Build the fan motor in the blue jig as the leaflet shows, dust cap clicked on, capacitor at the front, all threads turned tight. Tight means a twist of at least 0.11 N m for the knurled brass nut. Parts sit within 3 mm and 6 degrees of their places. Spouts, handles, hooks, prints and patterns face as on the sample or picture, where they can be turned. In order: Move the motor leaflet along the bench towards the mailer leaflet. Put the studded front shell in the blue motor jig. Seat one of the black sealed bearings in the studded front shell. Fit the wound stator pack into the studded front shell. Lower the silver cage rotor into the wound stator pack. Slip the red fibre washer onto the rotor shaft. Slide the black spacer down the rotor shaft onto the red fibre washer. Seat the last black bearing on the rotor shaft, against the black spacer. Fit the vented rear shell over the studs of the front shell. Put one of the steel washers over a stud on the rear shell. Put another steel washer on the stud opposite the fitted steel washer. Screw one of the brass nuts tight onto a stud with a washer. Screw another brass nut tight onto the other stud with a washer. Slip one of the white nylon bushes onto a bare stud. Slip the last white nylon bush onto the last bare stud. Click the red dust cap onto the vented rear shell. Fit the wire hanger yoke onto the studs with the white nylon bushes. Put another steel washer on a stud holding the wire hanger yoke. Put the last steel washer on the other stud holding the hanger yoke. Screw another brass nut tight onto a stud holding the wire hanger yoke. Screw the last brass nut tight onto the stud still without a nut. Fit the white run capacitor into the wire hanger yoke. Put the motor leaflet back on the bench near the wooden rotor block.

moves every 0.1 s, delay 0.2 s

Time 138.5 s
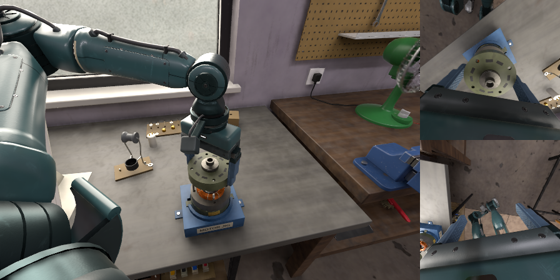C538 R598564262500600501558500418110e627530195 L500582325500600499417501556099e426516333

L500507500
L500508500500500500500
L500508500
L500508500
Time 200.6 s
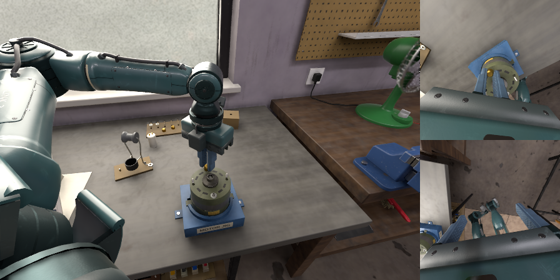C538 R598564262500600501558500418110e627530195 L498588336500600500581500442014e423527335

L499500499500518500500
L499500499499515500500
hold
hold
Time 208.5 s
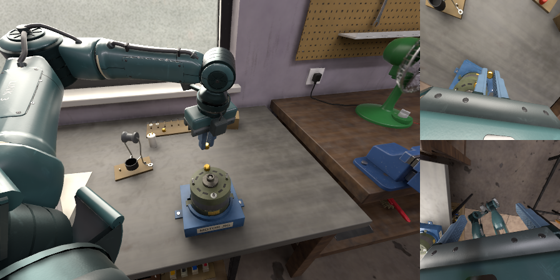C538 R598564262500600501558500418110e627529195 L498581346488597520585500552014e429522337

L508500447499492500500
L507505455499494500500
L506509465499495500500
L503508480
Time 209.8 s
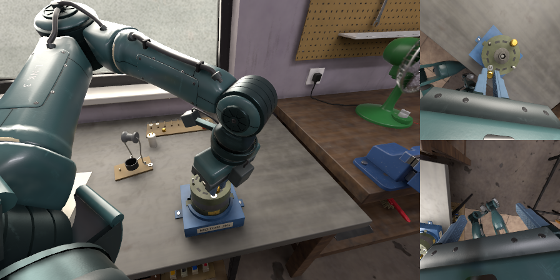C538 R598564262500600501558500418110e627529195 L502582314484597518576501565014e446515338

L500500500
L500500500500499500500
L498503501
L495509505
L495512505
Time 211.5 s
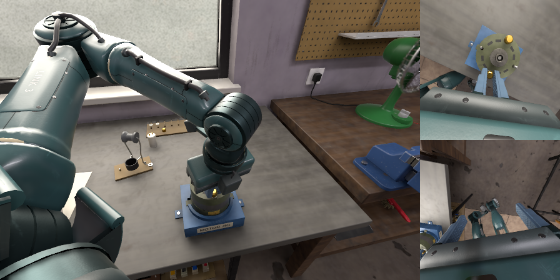C538 R598564262500600501558500418110e627529195 L501588317490597522592500539014e442519339

L499500499497445498500
L499501498497442498500e503499500
L500500499498441497500
L501499499499440496500
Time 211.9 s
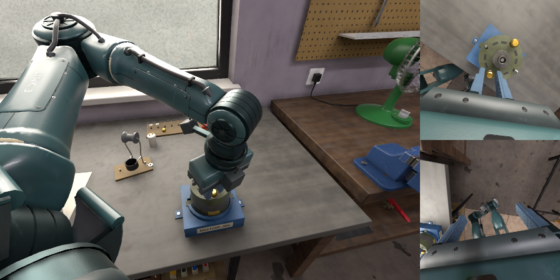C538 R598564262500600501558500418110e627529195 L501588316486598515574501567024e442519339

L500500499500441496500e488501498
L500500499500441497500
L501500499501441496500e485498496
L501500499502441496500
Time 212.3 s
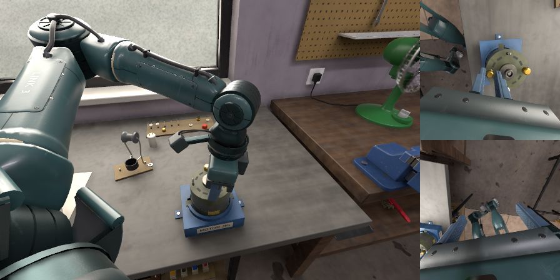C538 R598564262500600501558500418110e627529195 L501588316484599500499500600021e439519339

L500500499502440497500
L500500500502441498500e486498495
L501500501503441499500
L501500500504441499500e493492495
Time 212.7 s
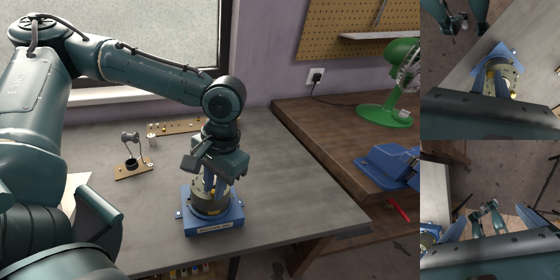C538 R598564262500600501558500418110e627529195 L501588315493599492423500564021e433519337

L501500500504441500500
L500500501504440501500
L500500501503440502500e503489496
L500500500503448502479
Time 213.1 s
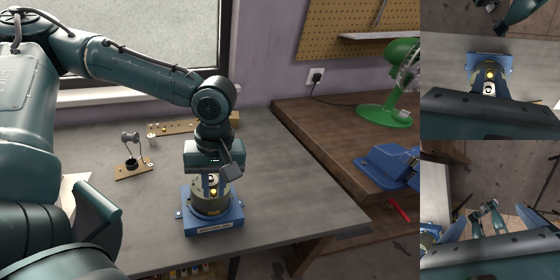C538 R598564262500600501558500418110e627529195 L502588315500600495401500485021e430516335

L500499500502488501500
L500500500501531500500
L500500500500555500500e499506503
L500500500500559500500
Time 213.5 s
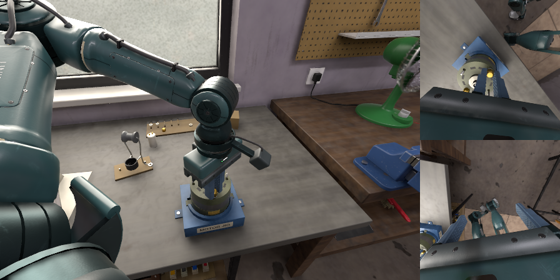C538 R598564262500600501558500418110e627529195 L502588316500600499427499432015e432513334

L500500500500560500500
L500500500500560500500e498506502
L500500500500559500500
L500499500500560500500
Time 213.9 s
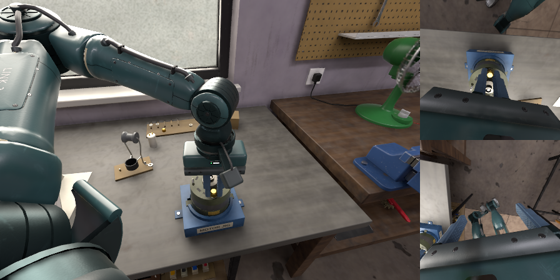C538 R598564262500600501558500418110e627529195 L502588316500600499400500507015e431516335

L500499500500560500500e499506502
L500499500500560500500
L500499500500559500500e499503501
L500499500500559500500
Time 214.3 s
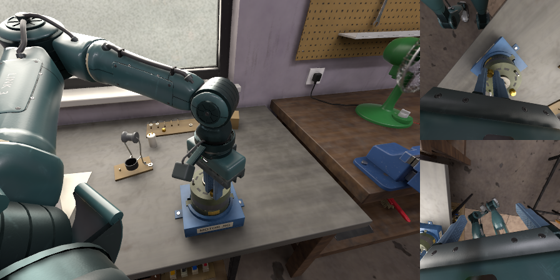C538 R598564262500600501558500418110e627529195 L502588315500600499441500580015e431519336

L500499500500560500500
L500499500500560500500e499504501
L500499500500560500500
L500499500500560500500
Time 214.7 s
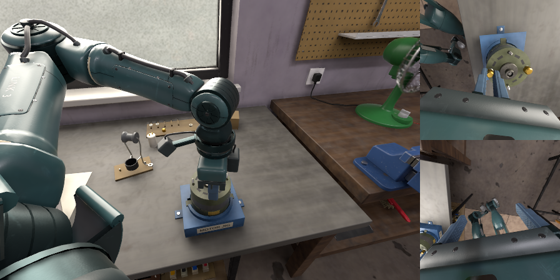C538 R598564262500600501558500418110e627529195 L502588315500600499521501598015e431521337

L500499500500560500500e499503501
L500499500500560500500
L500499500500560500500
L500499500500560500500e498504501
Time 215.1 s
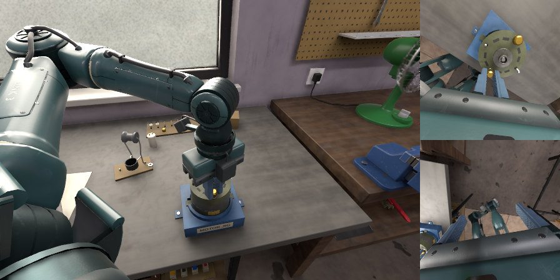C538 R598564262500600501558500418110e627529195 L502588315500600499588501548015e431523337

L500499500500560500500
L500499500500560500500e501501500
L500499500500559500500
L500499500500560500500
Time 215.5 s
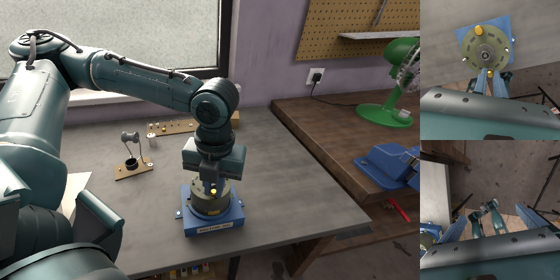C538 R598564262500600501558500418110e627529195 L502588316500600499593500464015e430525338

L500499500500561500500
L500499500500552500510e500501500
L500499500500511500506
L500499500500469500500
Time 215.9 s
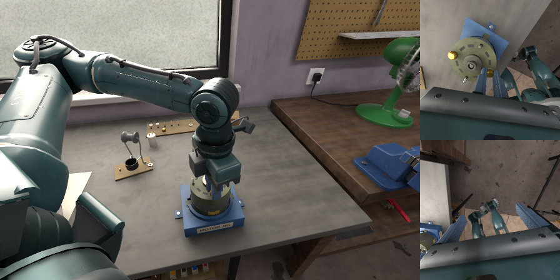C538 R598564262500600501558500418110e627529195 L502588315499600500533500406015e430527338

L500500500500446500500
L500501500500440500500e500495499
L500501500500441500500
L500500500500441500500
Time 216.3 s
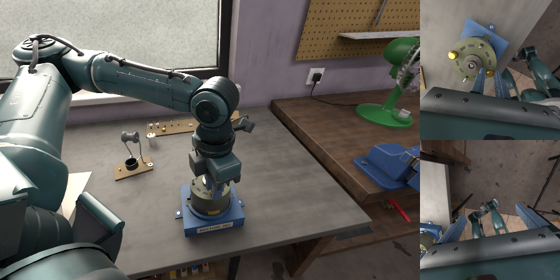C538 R598564262500600501558500418110e627529195 L502588316500600500554500416021e430526338

L500500500500440500500e500494499
L500500500500440500500
L500499499500441500500
L500500499500441500500e500495499
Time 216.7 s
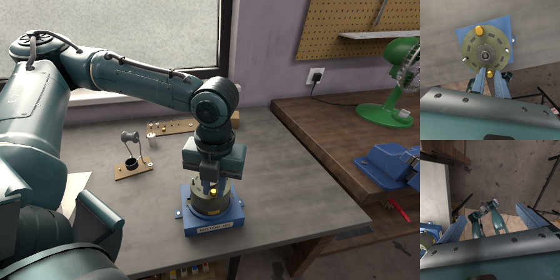C538 R598564262500600501558500418110e627529195 L502588316500600499599500486021e430524338

L500500500500441500500
L500500501500440500500
L500500501500441500500e500493498
L500500500500440500500
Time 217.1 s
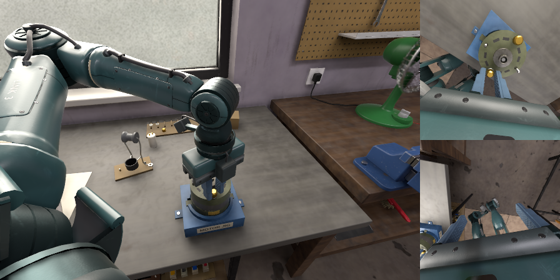C538 R598564262500600501558500418110e627529195 L502588315500600500576500565021e431522337

L500500500500440500500
L500500500500440500500e500495499
L500500500500440500500
L500500500500441500500e500493498
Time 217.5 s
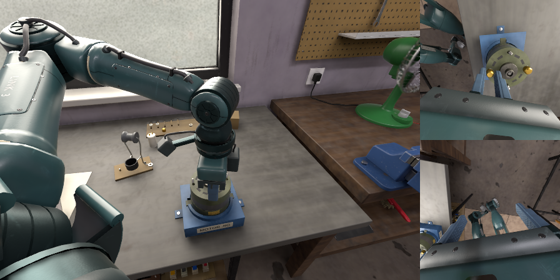C538 R598564262500600501558500418110e627529195 L502588316500600500500500600021e431520337

L500500500500441500500
L500499500500440500500
L500500500500441499500e500492497
L500500500500441499500
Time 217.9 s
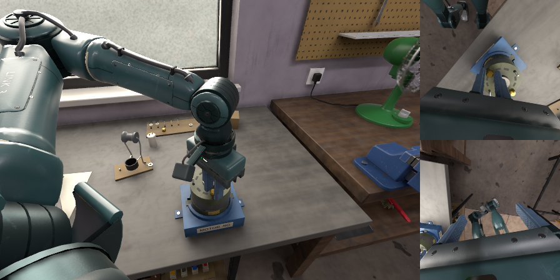C538 R598564262500600501558500418110e627529195 L502588316499600500424500565021e431518336

L500500500500440500500
L500500500499440500500
L500500500500440500500e501492497
L500500500500444500500
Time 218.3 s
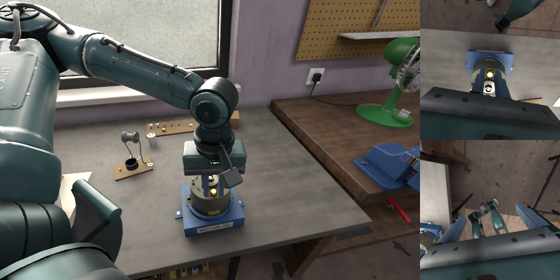C538 R598564262500600501558500418110e627529195 L502588316500600500401500486021e431515335

L500500500500465500500
L500500500500486500500
hold
hold
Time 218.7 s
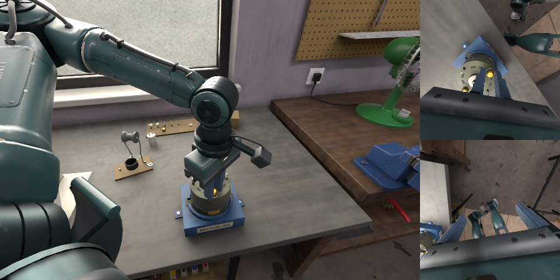C538 R598564262500600501558500418110e627529195 L502588316500600499436499423021e432513334

L500500500500524500479
L500500500500548500500e499504502
L500500500500560500500
L500500500500559500500
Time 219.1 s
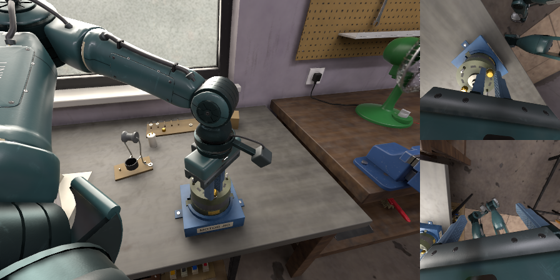C538 R598564262500600501558500418110e627529195 L502588316500600500429499429016e432513334

L500500500500560500500e498507502
L500500500500560500500
L500500500500560500500
L500500500500560500500e499505502
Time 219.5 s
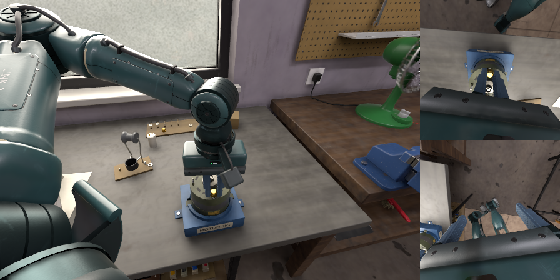C538 R598564262500600501558500418110e627529195 L502588316500600500400500507015e431516335

L500500500500559500500
L500500500500560500500
L500500500500560500500e499505501
L500500500500560500500
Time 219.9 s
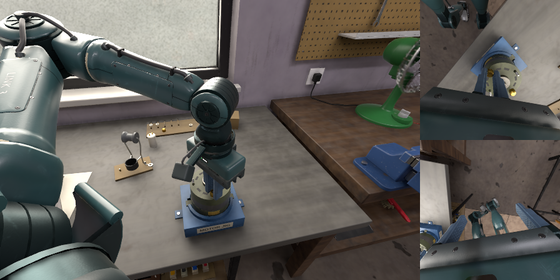C538 R598564262500600501558500418110e627529195 L502588316500600500440500580015e431519336

L500500500500559500500
L500500500500560500500e500503501
L500500500500560500500
L500500500500560500500
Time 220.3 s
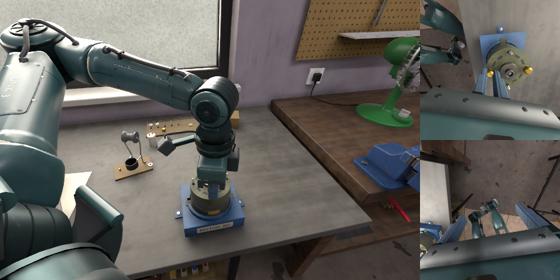C538 R598564262500600501558500418110e627529195 L502588316500600499522501598015e430521337

L500500500500560500500e499506502
L500500500500560500500
L500500500500560500500e500503501
L500500500500559500500
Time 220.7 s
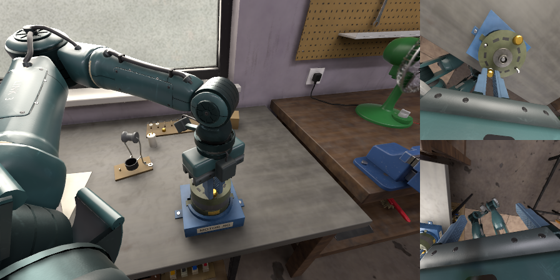C538 R598564262500600501558500418110e627529195 L502588316500600499588501547015e430523337

L500500500500559500500
L500500500500559500500e499504501
L500500500500560500500
L500500500500561500500e500501500
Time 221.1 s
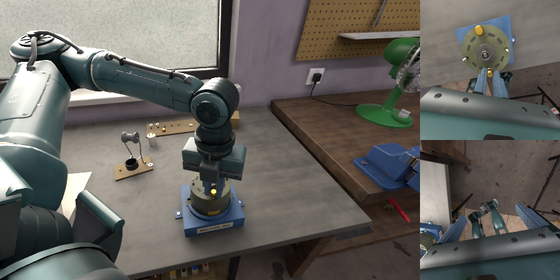C538 R598564262500600501558500418110e627529195 L502588316499600499594500465015e430525338

L500500500500560500500
L500500500500552500510
L500500500500511500507
L500500500500469500500e500495499
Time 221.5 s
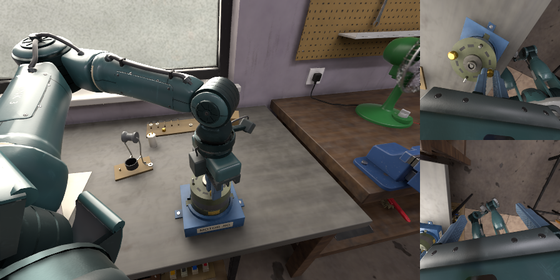C538 R598564262500600501558500418110e627529195 L502588316499600500533500406015e431526338

L500500500500446500500
L500500500500440500500
L500500500500439500500
L500500500500440500500e499495499
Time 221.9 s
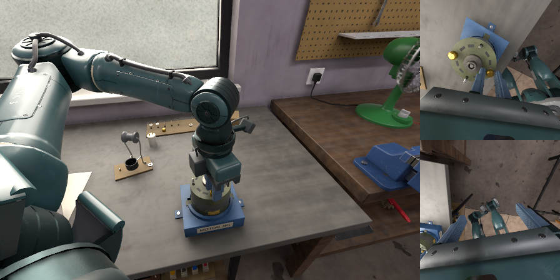C538 R598564262500600501558500418110e627529195 L502588316499600499553500415022e430526338

L500500500500440500500
L500500500500440500500e500493498
L500500500500441500500
L500499500500441500500
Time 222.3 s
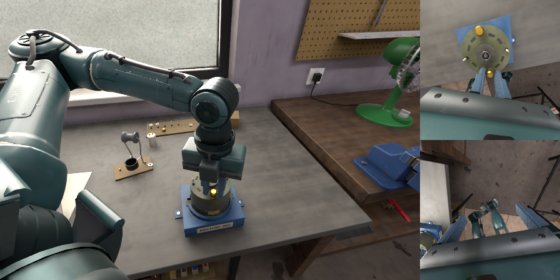C538 R598564262500600501558500418110e627529195 L502588316500600499599500485022e430525338

L500500500500441500500e501495499
L500500500500440500500
L500500500500440500500
L500500500500441500500e501494498
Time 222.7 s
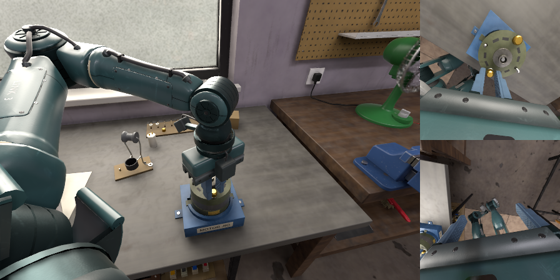C538 R598564262500600501558500418110e627529195 L502588316500600499576500565022e430522337

L500500500500441500500
L500500500500440500500
L500500500499440500500e500494498
L500500500499440500500
